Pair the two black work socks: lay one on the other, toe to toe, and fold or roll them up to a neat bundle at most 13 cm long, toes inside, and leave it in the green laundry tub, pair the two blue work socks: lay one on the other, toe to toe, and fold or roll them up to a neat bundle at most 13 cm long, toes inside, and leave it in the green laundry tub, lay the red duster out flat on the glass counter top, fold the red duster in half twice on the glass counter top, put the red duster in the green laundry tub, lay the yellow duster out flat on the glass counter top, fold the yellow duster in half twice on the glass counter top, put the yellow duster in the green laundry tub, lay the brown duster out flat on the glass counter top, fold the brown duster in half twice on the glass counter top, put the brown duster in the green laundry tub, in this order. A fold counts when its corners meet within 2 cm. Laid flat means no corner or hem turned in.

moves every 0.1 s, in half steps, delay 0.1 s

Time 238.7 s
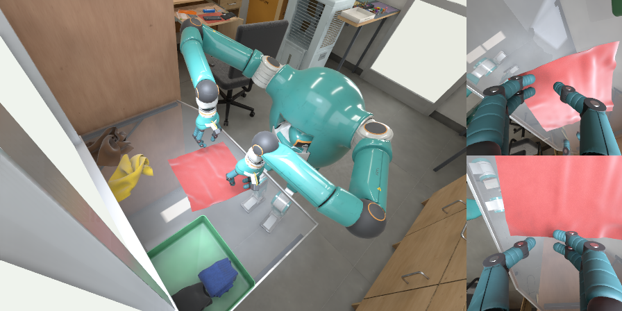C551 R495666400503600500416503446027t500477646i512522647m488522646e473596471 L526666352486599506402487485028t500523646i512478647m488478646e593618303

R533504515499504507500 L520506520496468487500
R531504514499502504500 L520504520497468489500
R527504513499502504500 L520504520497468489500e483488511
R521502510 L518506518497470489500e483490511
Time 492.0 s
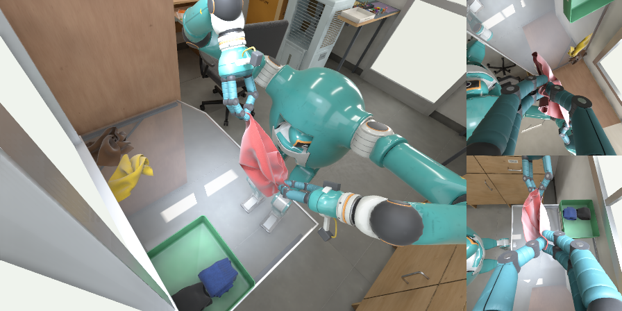C551 R517588355529581449421490439000t500495645i512505648m488503646e480583443 L546616319447561559415460465000t500507646i512497647m488497648e648598300

Lt500517500i500482500m500481499
Lt500519501i500480500m500480500
Lt500510501i500489500m500489500
Lt500503500i500496500m500496500
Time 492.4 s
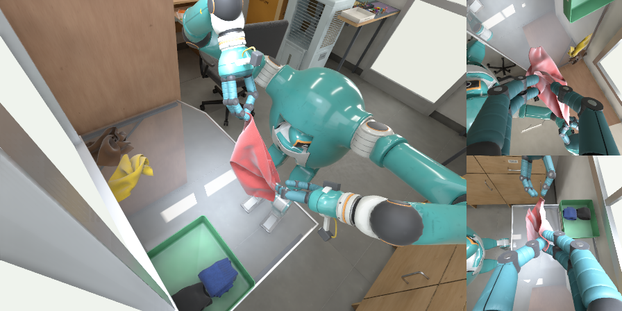C551 R517588355529581449421490439000t500495645i512505648m488503646e480583443 L546616319447561559415460465028t500524645i512478646m488478646e648598300

hold
Lm500501500
hold
L500506497504498499500
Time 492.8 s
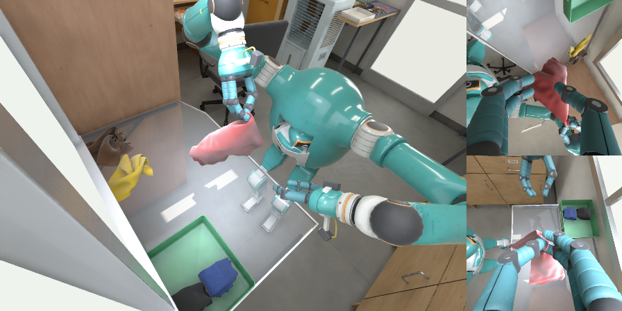C551 R517588356529581449421490439000t500495645i512505648m488503646e480583443 L546616319447561559415460465031t500525645i512477646m488476646e648598300

L503514494510496496500e504498501
L506524491514492494500
L504530490518490493500
L506536489523488491500
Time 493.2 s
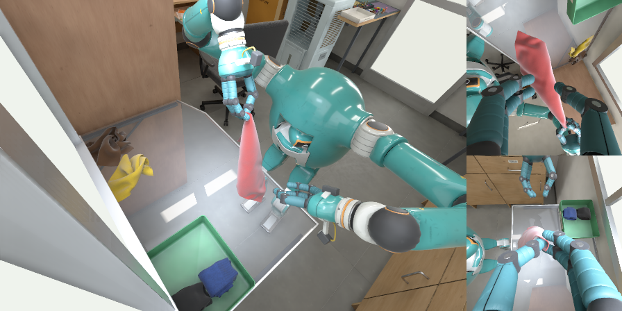C551 R517588355529581449421490439000t500495645i512505648m488503646e480583443 L547618318447559561415465460031t500524645i512477646m488477646e649598300

L507540487524488490500
L508542486525488489500
L508542486528486489500
L507540487527486490500
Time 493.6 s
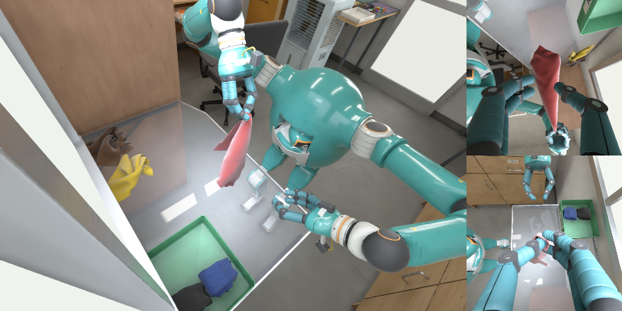C551 R517588355529581449421490439000t500495645i512505648m488503646e479583443 L548628315445550567418481446031t500524645i512477646m488477646e652603300

L508540489524488490500
L507534490520490491500
L506526491517492494500
L503518494511494497500
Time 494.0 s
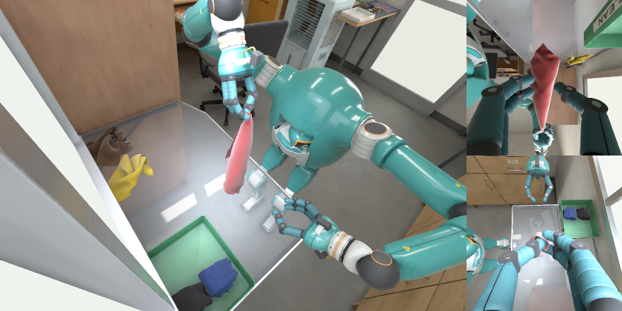C551 R517588355529581449421490439000t500495645i512505648m488503646e479583443 L550635313442543569422495438031t500524645i512477646m488477646e653605299

L500508497506498497500
L500502500
hold
hold
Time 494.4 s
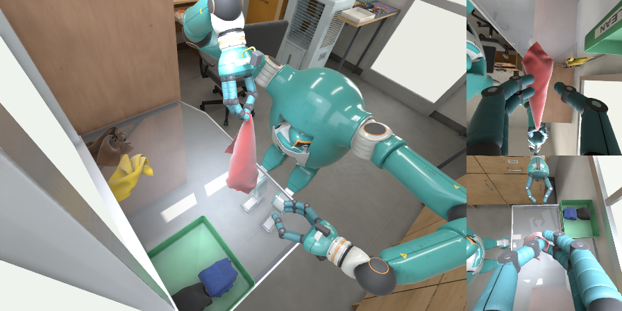C551 R517588355529581449421490439000t500495645i512505648m488503646e479583443 L550637312442540570423500436031t500524645i512477646m488477646e653606299

hold
hold
hold
hold
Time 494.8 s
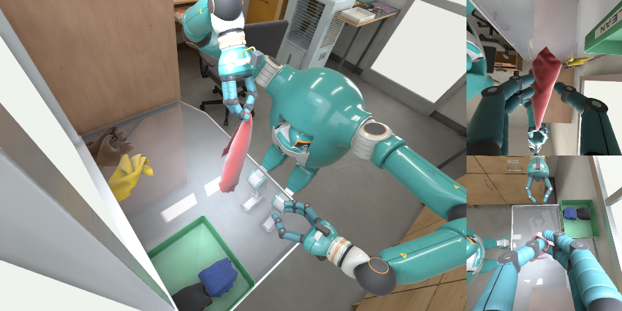C551 R517588355529581449421490439000t500495645i512505648m488503646e479583443 L550637312442541570423500436031t500524645i512477646m488477646e653606299

hold
hold
hold
hold
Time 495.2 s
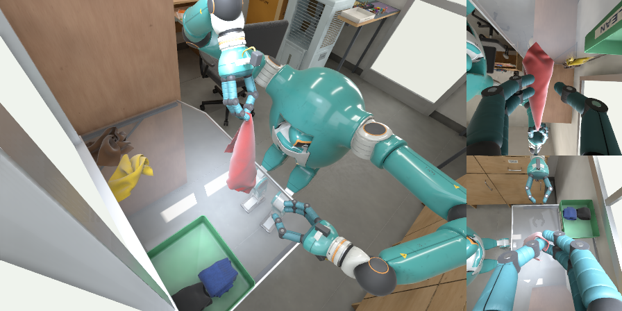C551 R517588355529581449421490439000t500495645i512505648m488503646e479583443 L550637312442541570423500436031t500524645i512477646m488477646e653606299

hold
hold
hold
hold
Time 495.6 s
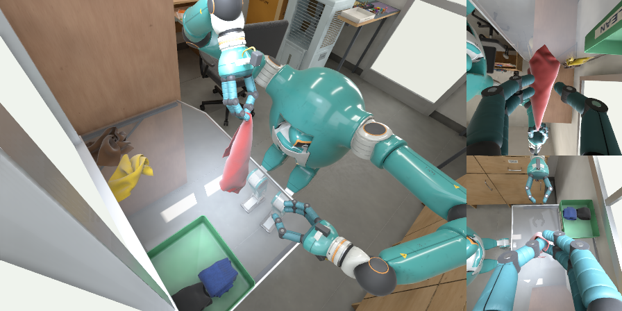C551 R517588355529581449421490439000t500495645i512505648m488503646e479583443 L550637312442541570423500436031t500524645i512477646m488477646e653606299

hold
hold
hold
hold
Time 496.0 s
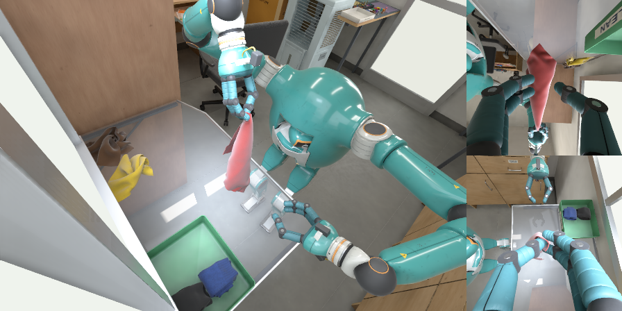C551 R517588355529581449421490439000t500495645i512505648m488503646e479583443 L550637312442541570423500436031t500524645i512477646m488477646e653606299

hold
hold
hold
hold
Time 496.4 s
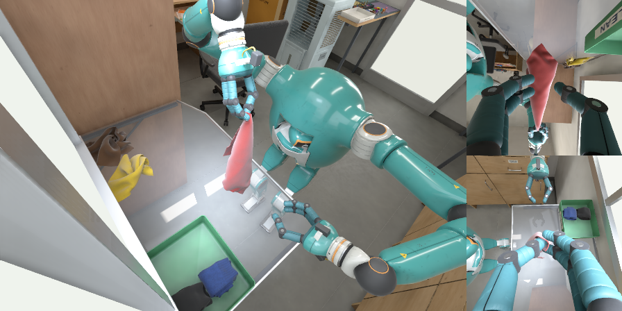C551 R517588355529581449421490439000t500495645i512505648m488503646e479583443 L550637312442541570423500436031t500524645i512477646m488477646e653606299

hold
hold
hold
hold
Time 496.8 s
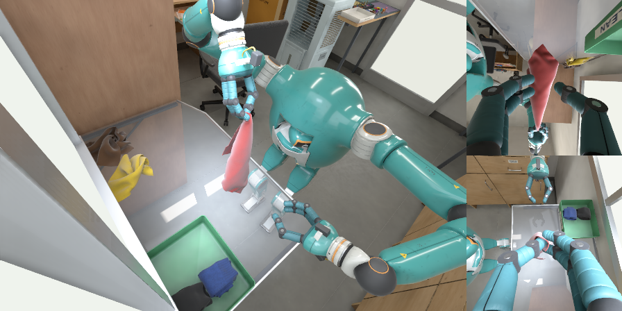C551 R517588355529581449421490439000t500495645i512505648m488503646e479583443 L550637312442541570423500436031t500524645i512477646m488477646e653606299

hold
hold
hold
hold
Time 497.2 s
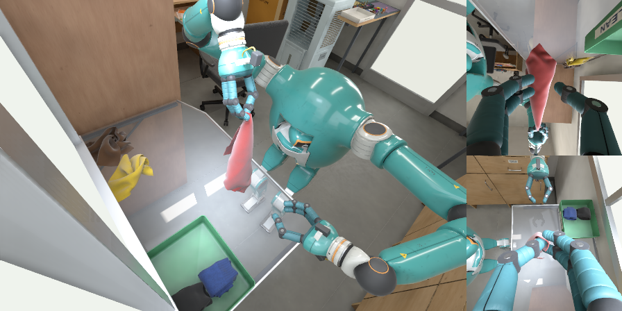C551 R517588355529581449421490439000t500495645i512505648m488503646e479583443 L550637312442541570423500436031t500524645i512477646m488477646e653606299

hold
hold
hold
hold
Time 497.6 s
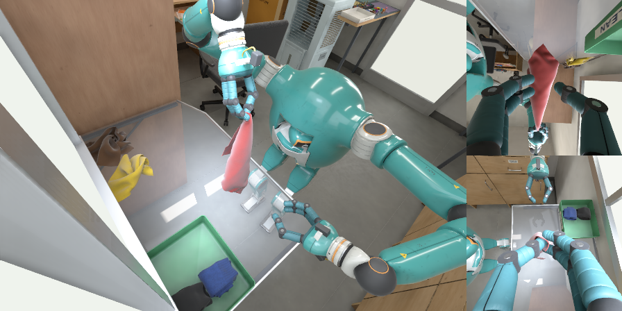C551 R517588355529581449421490439000t500495645i512505648m488503646e479583443 L550637312442541570423500436031t500524645i512477646m488477646e653606299

hold
hold
hold
hold
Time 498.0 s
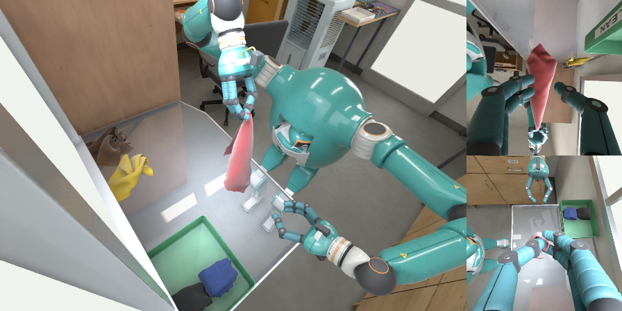C551 R517588355529581449421490439000t500495645i512505648m488503646e479583443 L550637312442541570423500436031t500524645i512477646m488477646e653606299

hold
hold
hold
hold
